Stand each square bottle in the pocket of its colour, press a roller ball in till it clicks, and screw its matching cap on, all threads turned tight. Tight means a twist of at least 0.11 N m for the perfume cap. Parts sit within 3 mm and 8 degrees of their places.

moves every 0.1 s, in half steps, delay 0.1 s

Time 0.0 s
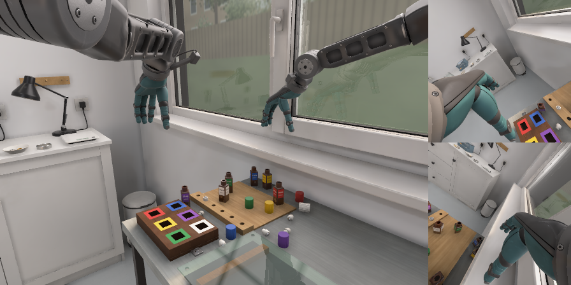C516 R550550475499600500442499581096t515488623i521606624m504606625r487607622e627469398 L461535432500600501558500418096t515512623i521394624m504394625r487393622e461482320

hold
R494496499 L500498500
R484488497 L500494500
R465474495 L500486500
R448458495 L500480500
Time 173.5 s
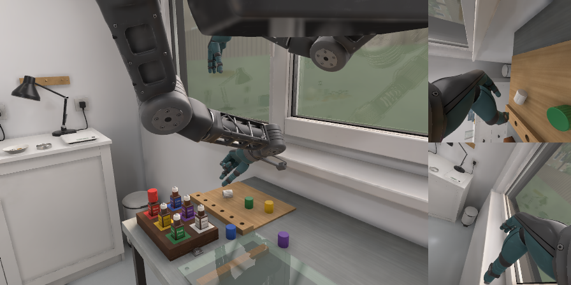C516 R500503509500600501472499596096t515488623i521606624m504606625r487607622e579491441 L507590460435576493511500401025t515481624i515425625m506457574r490460566e474518387

L522506505503494479500
L512510503
L505510502500498496500
hold
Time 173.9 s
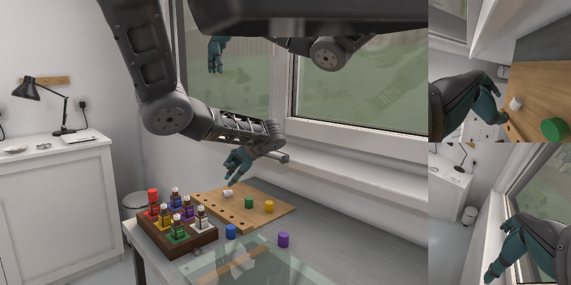C516 R501503509500600501472499596096t515488623i521606624m504606625r487607622e579491441 L511591461443582492513500401025t515481624i515425625m506457574r490460566e475518386

hold
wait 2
L500510500
L500524500500502500500
L500540500e519496502
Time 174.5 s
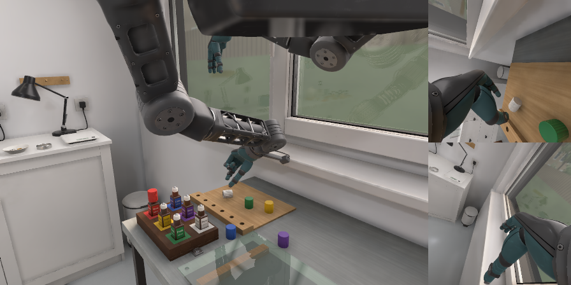C516 R500503509500600501472499596096t515488623i521606624m504606625r487607622e579491441 L511593461444582492514500401025t515481624i515425625m506457574r490460566e476518386

L500548500
L500542500
L503530499
hold
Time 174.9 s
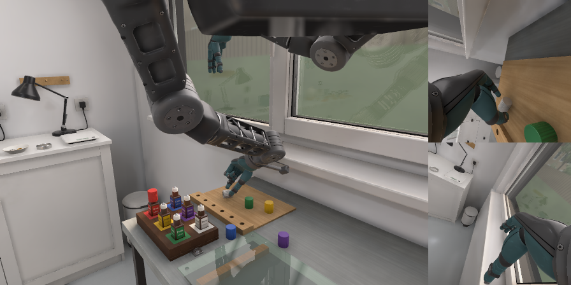C516 R501503509500600501472499596096t515488623i521606624m504606625r487607622e579491441 L511601461443582492513500401025t515481624i515425625m506457574r490460566e481517386

L500504500
hold
hold
L500500500
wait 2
Lt500495500i500505500
hold
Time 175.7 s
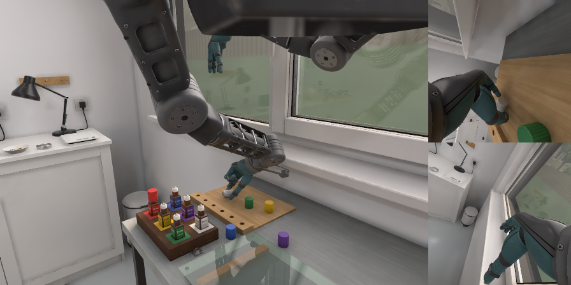C516 R501503509500600501472499596096t515488623i521606624m504606625r487607622e579491441 L511603461444582492513500401025t515481624i515425625m506457574r490460566e482517386

hold
Lt500497500i500505500
Lt500497500i500505500
Lt500497500i500505500
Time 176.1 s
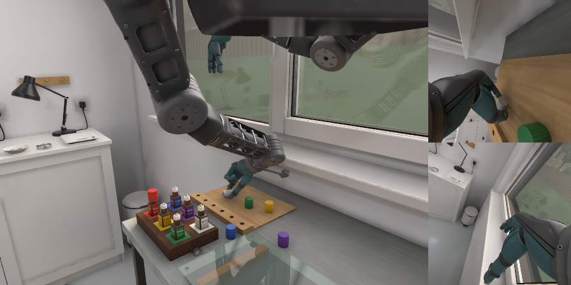C516 R501503509500600501472499596096t515488623i521606624m504606625r487607622e579491441 L511603461444582492513500401017t515476624i515431625m506457574r490460566e482517386

Lt500497500i500505500
L500498500t500497500i500505500
L500488500501502498500t500496500i500505500
L498476499502504496500t500498500i500504499
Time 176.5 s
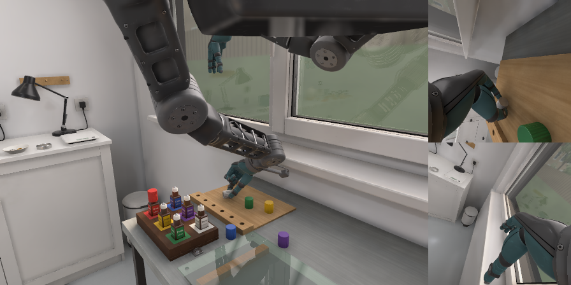C516 R501503509500600501472499596096t515488623i521606624m504606625r487607622e579491441 L511602461444582493513500401013t515474624i515436626m506457574r490460566e481518386

L492468492502514486500t500492498i501508497m500500498r500500498
L490462483502524475500t501487496i502513495m500500497r500500497
L481458470500536465500t501486496
L478454462497544457500t501485496i502513496m500500497r500500497e340490456
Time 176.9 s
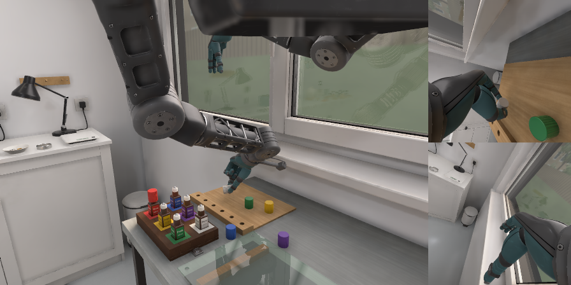C516 R501503509500600501472499596096t515488623i521606624m504606625r487607622e580491441 L511597460451587499503500400011t515473624i515437625m506456572r490460564e467520383

L472452455493552451500m500500497r500500497e336470450
L468450444488556447500m500500497e340450447
L467452440484554447500m500500497r500500497e357434452
L471456441480550452500e383424473
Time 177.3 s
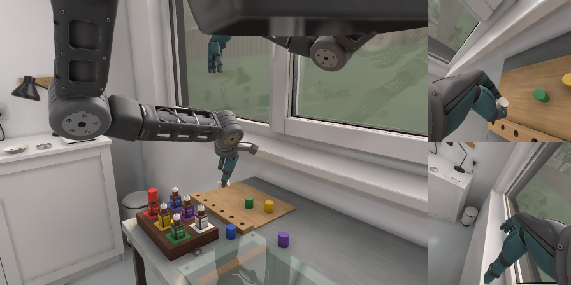C516 R501503509500600501472499596096t515488623i521606624m504606625r487607622e580491441 L506587451483598506469500405011t515472624i515437625m506456569r490460561e434515374

L475462448479546458500t502486496m500500497r500499497e407412498
L476470455480538465500e430412515
L477478464479530473500m500500497e454422521
L481482468479526478500r500499499
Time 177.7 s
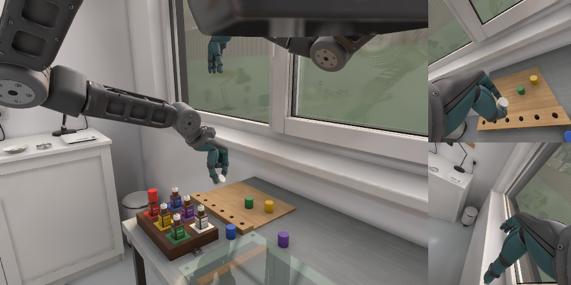C516 R501503509500600501472499596096t515488623i521606624m504606625r487607622e580491441 L502580439511599493440501420011t515472624i515437625m506456565r490459557e414498372

L484484471481526479500e481462509
L480486467478528480500i502514496m500499499r500499499e490496487
L478486460473536477500e501528472
L480484452468542473500e511536479
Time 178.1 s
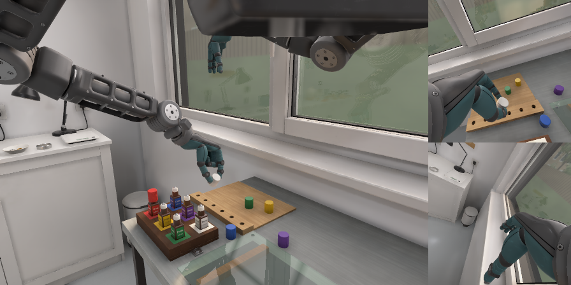C516 R500503509500600501472499596096t515488623i521606624m504606625r487607622e579491441 L497576430523593473424500435011t515472624i515437625m506456563r490458556e410492371

L479486447460550472500
L479488447451556472500
L482496453449558477500
L486504457451554483500
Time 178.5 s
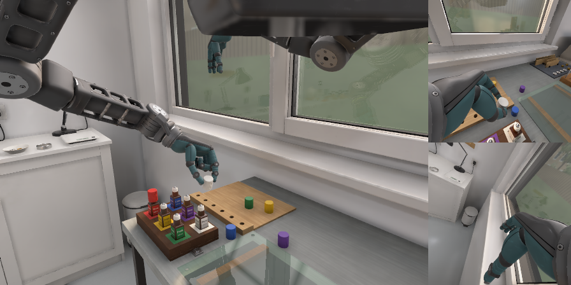C516 R500503509500600501472499596096t515488623i521606624m504606625r487607622e579491441 L493573419525579443408501461011t515472624i515437625m506455563r490458556e414497373

L491516466463540490500
L492526474477522497500
L494528484489510500500
L497524492
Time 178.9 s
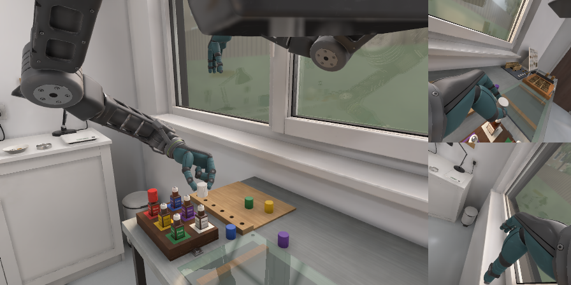C516 R501503509500600501472499596096t515488623i521606624m504606625r487607622e579491441 L490575411511559420401502488011t515472624i515437625m506455563r490458556e426503382

L501516498
hold
hold
hold
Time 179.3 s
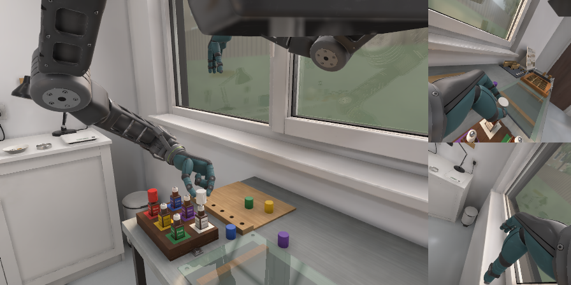C516 R501503509500600501472499596096t515488623i521606624m504606625r487607622e579491441 L490578410510557419401502489011t515472624i515437625m506455563r490458556e428504382

hold
L500504500504500500500
L498508499507500499500
L498514499
L498518499503500499500
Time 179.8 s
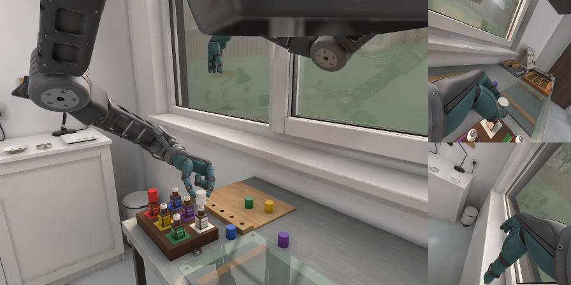C516 R501503509500600501472499596096t515488623i521606624m504606625r487607622e579491441 L489579410510560420401503490011t515472624i515437625m506455563r490458556e428505382

L500518500
L500516500
L500514500
L500512500
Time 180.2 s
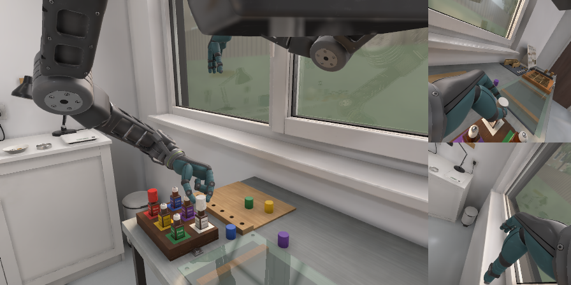C516 R501503509500600501472499596096t515488623i521606624m504606625r487607622e579491441 L489582410510560421401503490011t515472624i515437625m506455563r490458556e430506382

L500512500
L500510500
hold
hold
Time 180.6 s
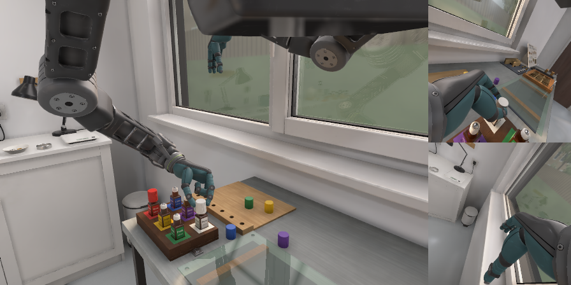C516 R501503509500600501472499596096t515488623i521606624m504606625r487607622e579491441 L489585410510560421401503490011t515472624i515437625m506455563r490458556e431507382

L500502500
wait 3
Lt500493498i501507498
Lt500501500i500501500
Lt500502500i500498500
L500498500t500504500i500496500
L500490500t500507500i500491500m500500502r500501502e490490502
L500478500t500507500m500500504r500501505
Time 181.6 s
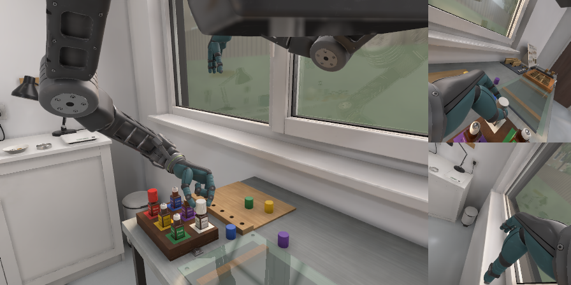C516 R501503509500600501472499596096t515488623i521606624m504606625r487607622e579491441 L489585410510560421401503490015t516474624i515435625m506455563r490458556e432507382

L500462500t500503500m500500506r500502506
L500454500m500500506r500501506
L500466500m500500506r500501505
L500484500m500500502
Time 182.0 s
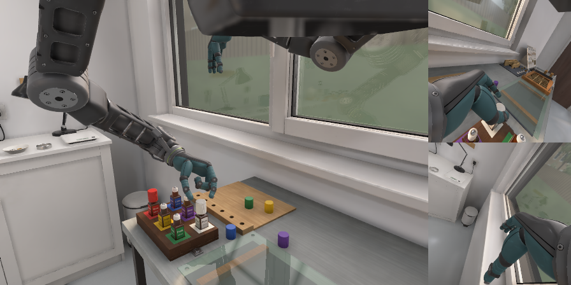C516 R501503509500600501472499596096t515488623i521606624m504606625r487607622e579491441 L489577410510560421401503490024t516480624i515427626m506455570r490460563e426503381

L500496500m500500502r500500502
Lm500500502
Lm500500502
hold
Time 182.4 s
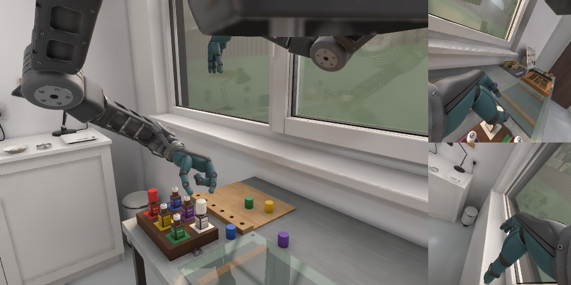C516 R501503509500600501472499596096t515488623i521606624m504606625r487607622e579491441 L489576410510560421401503490023t516479624i515427626m506456573r490460566e426503381

Lm500501501
Lt499503501i500496501m500501505
Lt499513502i502485502m499499521
Lt499524501i506475500m498478542
Lt500528498i505475498m498448545
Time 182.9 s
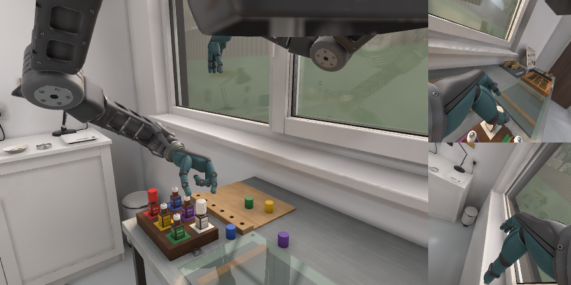C516 R501503509500600501472499596096t515488623i521606624m504606625r487607622e579491441 L489576410510560421401503490043t515491626i517412628m505454596r490460566e426503381

Lt501521497i507482497m501445529
Li504491498m502458510
Lt500504499m502480500
hold
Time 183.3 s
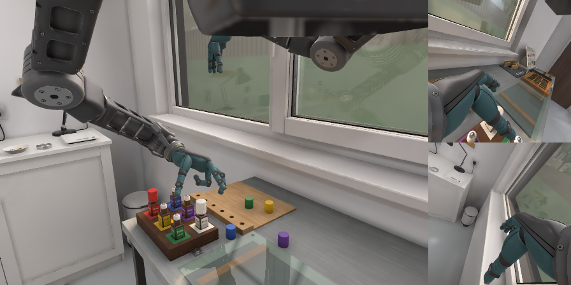C516 R501503509500600501472499596096t515488623i521606624m504606625r487607622e579491441 L489576410510560421401503490096t515512623i523395624m506399626r490460566e426503381

hold
Lm500499500
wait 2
L498498499504492502500t500495501i500508501m500507500
L499494497510480502500t500488501i500515501m500512500
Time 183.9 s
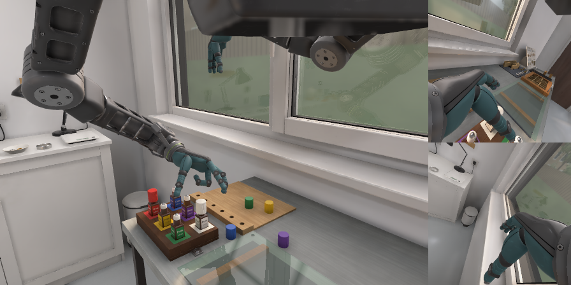C516 R501503509500600501472499596096t515488623i521606624m504606625r487607622e579491441 L489576410510560421401503490096t515512623i524394624m506393625r490460566e426503381

L493494495517464505500t500487501i500514501m500512500
L494494493525450509500t500487500i500512500m500512500e424472419
L493496490530434516500t500488500i500512500m500512500e414458397
L494496489531426518500t500487500i500511500m500512500e420452388
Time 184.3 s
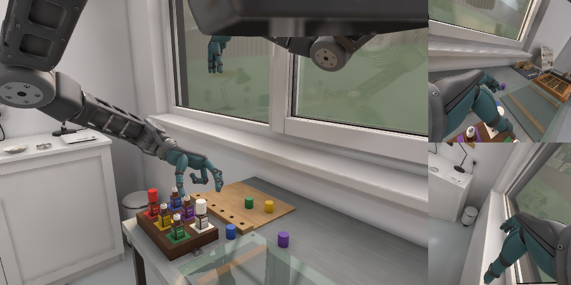C516 R501503509500600501472499596096t515488623i521606624m504606625r487607622e579491441 L489576410525569432405502468075t515498624i524410626m506407625r490460566e415500371

L496496489525436518500t500487500i500511500m500512500
L501498494518454514500t500489500i500505500m500512500
L503500499512466512500t500497500i500505500m500505500
L501500498510468511500t500498500i500503500m500504500e482470481
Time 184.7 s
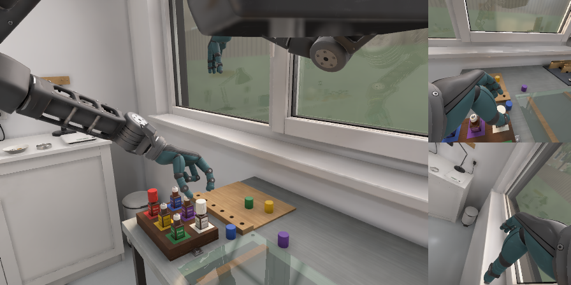C516 R500503508500600500472500596096t515488623i521606624m504606625r487607622e579491441 L489576409539583460428501431046t515483624i524423626m506422625r490460566e402491353

L498502495510468513500t500501500i500501500m500501500
L501500494510470513500t500495499i500502499m500503499
L504500495507474510500t500501500i500501500m501500500
L504500495505476509500t500495500i500504500m500502500
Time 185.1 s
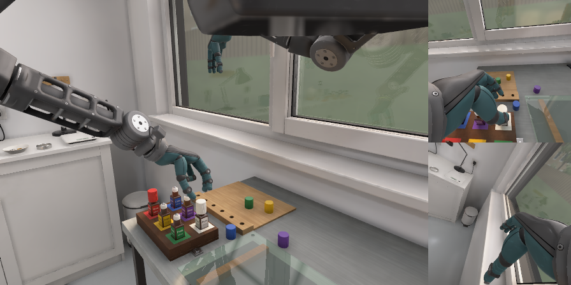C516 R500503509500600501472499596096t515488623i521606624m504606625r487607622e579491441 L489576409539589475444501417041t515482624i524426625m506426625r490460566e399486350

L502504496504476511500t500500501i500499500m500499500
L499504497505476513500t500494499i500502499m500503499
L499502497505476513500t500501500i500499500m500499500
L500502500506476511500m500500501
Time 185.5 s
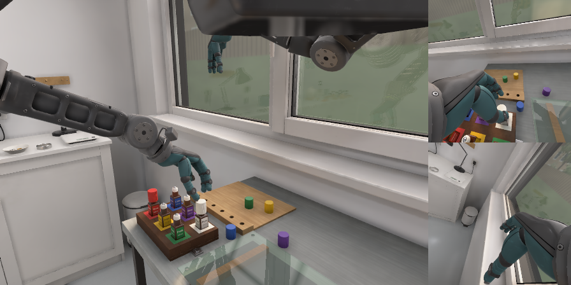C516 R501503509500600501472499596096t515488623i521606624m504606625r487607622e580491441 L489576408535593486461501408035t515478624i524428625m506428624r490460566e401492339

L503504499504470515500
L504506495503454523500
L507508494504440530500
L506510496502434536500e583592456
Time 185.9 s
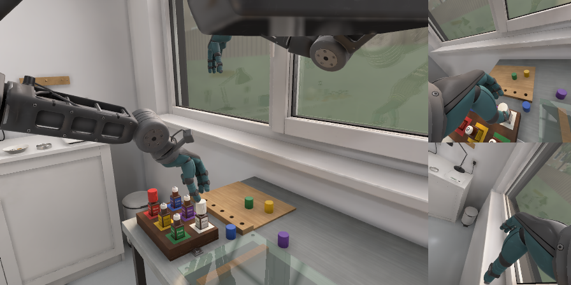C516 R500503509500600501472499596096t515488623i521606624m504606625r487607622e580491441 L489577408528596494481500402038t515480624i524427625m506427626r490460566e405499332

L506510501497432536500
L505512502495442531500
L504518502495460522500
L501524498496478514500
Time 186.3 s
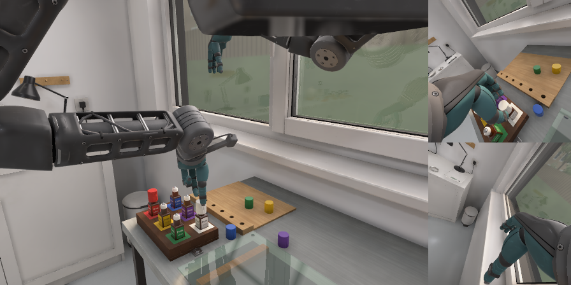C516 R501503509500600501472499596096t515488623i521606624m504606625r487607622e579491441 L490579408506600501526500403038t515480624i524427625m506427626r490460566e423516326

L501526498
L501518498
L500508500
hold
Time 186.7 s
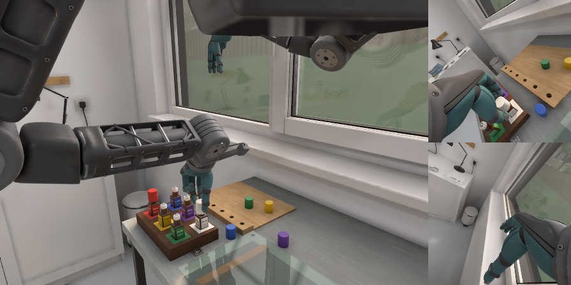C516 R501503509500600501472499596096t515488623i521606624m504606625r487607622e579491441 L490584408500600500536500407038t515480624i524427625m506427626r490460566e428521326

hold
hold
L501500503t500498500i500502500m500503500
Lt500492500i500508500m500508500
L501500503501500498500t501486498i499506499m500507498r500500499
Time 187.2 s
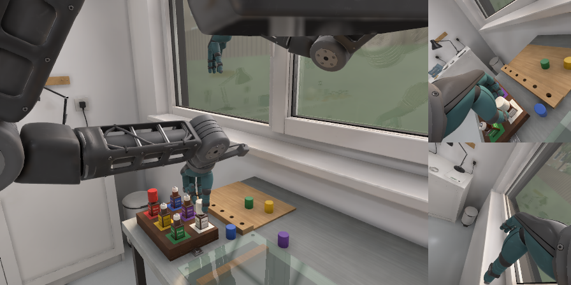C516 R501503509500600501472499596096t515488623i521606624m504606625r487607622e579491441 L490584408500600500535500406033t515477624i524430625m506430626r490460566e429521326

Lt500496500i500504500m500504500r500500501
Lt500497500i500504500m500504500
L500500500500504500500t499504501m500499501r500500501
L500500500500524500500t500498500i500501500m500502500
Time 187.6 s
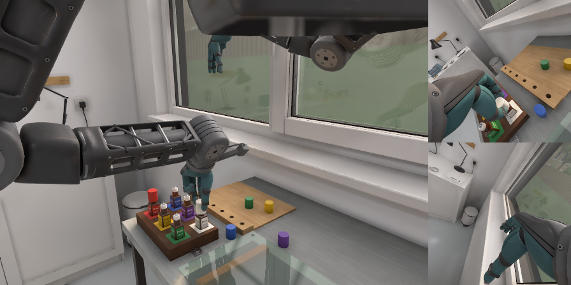C516 R501503509500600501472499596096t515488623i521606624m504606625r487607622e579491441 L490584409501600501535500406022t515472624i523436625m506435626r490460566e428520326

L500500500500550500500t502476492i499509497m499511495r500500498
L497500501500578500500t505457479i497520492m499522489r500500497e423444525
L497500501500600500500t507452471i497525489m499527486r500500497
L497500501500610500500r500500497
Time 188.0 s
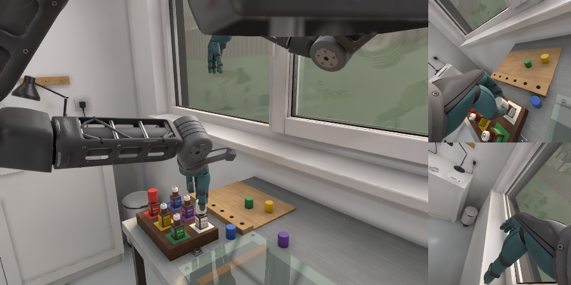C516 R501503509500600501472499596096t515488623i521606624m504606625r487607622e579491441 L490584408500600500485500401015t517467623i524439624m506435625r490460564e415511331

L498500499500610500500t505457474r500500497
L498500499498598499500t500465480i495513494m502525487r500500497e445426581
L497500501499586497500t496476488i496506497m504523489r500500497
L499500502499578497500t494484493i497503499m505519491r500499497
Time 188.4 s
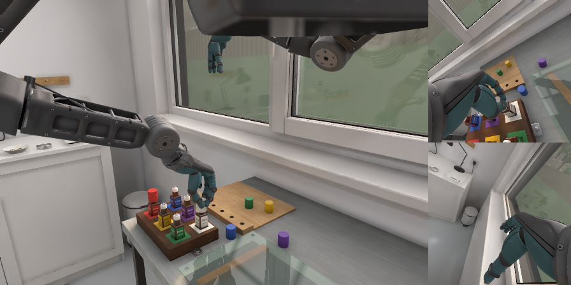C516 R501503509500600501472499596096t515488623i521606624m504606625r487607622e579491441 L490584408500600501425500434005t521459621i524445622m500433626r490460560e404496346

L499500502498574499500t492492497i498500500m506516493
L497500503499570502500t491499500i500495502m500512495r500499497
L497500503500568500500t492501500i500492502m501510496
L498500505500572500500t494502500i501491503m500508497r500499498
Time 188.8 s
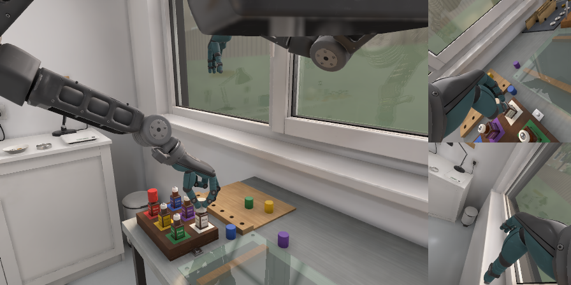C516 R500503509500600501472499596096t515488623i521606624m504606625r487607622e579491441 L489584408500600501404500473010t518464623i523444623m506433626r490459557e402488360

L499500506498580499500t496501500i500497501m500507498r500498499
L500500504498586499500t496495499i500503500m499511496r500499501
L502500505500596500500t498482494i499509497m499515494r500500502
L503500503500608500500t500470487i498514495m499519491
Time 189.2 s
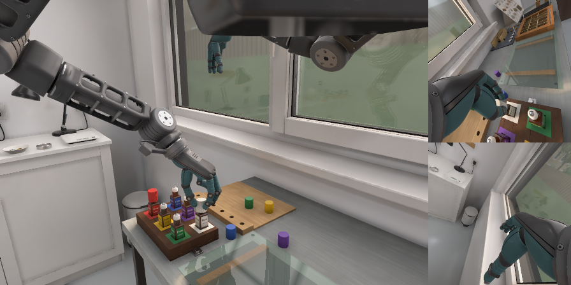C516 R500503508500600501472499596096t515488623i521606624m504606625r487607622e579491441 L489584408500600500404500528015t516468624i523440624m506436625r490457556e406485372

L507500505500616500500t499473488i499509496m499517492r499500500e565508585
L509500504498618499500t496477491i499504499m499516493r500499499e572502589
L510500502500618500500t494482493i500501500m499513495e580498587
L511500500500618500500t491485495i500499500m500511496r500499499e578496576
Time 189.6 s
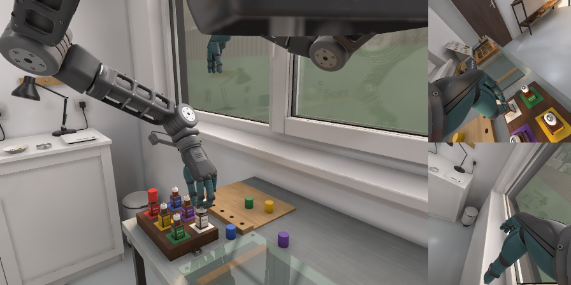C516 R500503509500600501472499596096t515488623i521606624m504606625r487607622e579491441 L488585409501600501463500593008t521465623i522446623m506438625r490457557e422487391

L513500501500618500500t489491497i500497501m500507497e579494568
L514500502499618502500t495495498i500496501m500505498e578490561
L512500503499618502500t495498499i501496501m500505498e574486555
L511500500500616500500t495500500i501496501m500505499r500501500e566484544
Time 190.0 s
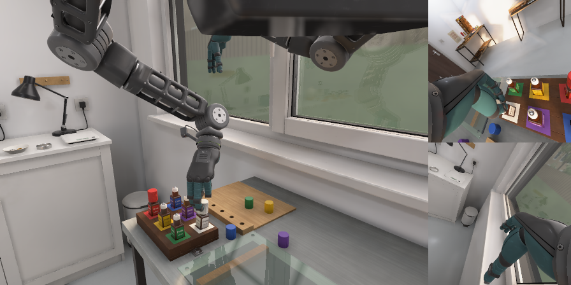C516 R500503509500600501472499596096t515488623i521606624m504606625r487607622e579491441 L489585409501600500543499590009t521464623i523443624m506436625r490456556e436485403

L507500499500596500500r500501501e544496524
L506500496499572502500t495495499i500500501m500507498e525506509
L506502496499542502500i500501500
Lt496495498i500501500m500504498r500500499
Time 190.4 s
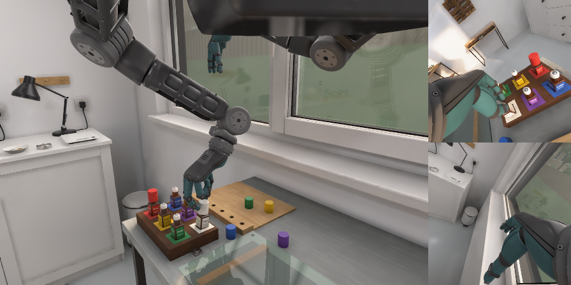C516 R500503509500600501472499596096t515488623i521606624m504606625r487607622e579491441 L489584409500600500582500557011t521465624i523441625m506438625r490457557e442484406

Lt495498499i500499500m500503499
Lt494499500m500502499r500500501
Lt495500500
Lt498499500m500501500r500500501
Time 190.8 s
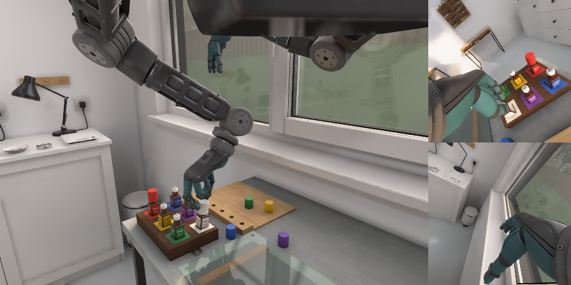C516 R500503509500600501472499596096t515488623i521606624m504606625r487607622e579491441 L489584409500600500583500556013t521466624i523440625m506437625r490457557e442484406

L505502493500498500500t500500499m500499500r500500499
L505502493500476500500t500502500i500498500m500497500
L504502495500444500500t499504500i500496500m500495500
L502502496500412500500t496509501i500492501m500492500r500501503
